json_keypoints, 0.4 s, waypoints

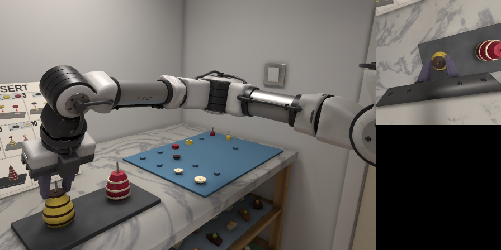R 699 383 91, 43 3 -90, 6 -100 -1, 31. Base. Camera 174 530 352, 70 -67 -25, -69 -72 2
{"arm": {"points": [647.1, 379.2, 199.5, 697.3, 408.3, 91.4, 700.3, 357.5, 91.1]}, "base": [0.0, 0.0, 0.000]}

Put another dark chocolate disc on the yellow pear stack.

{"arm": {"points": [646.8, 379.7, 198.9, 696.9, 414.8, 90.9, 700.1, 351.0, 90.5]}}
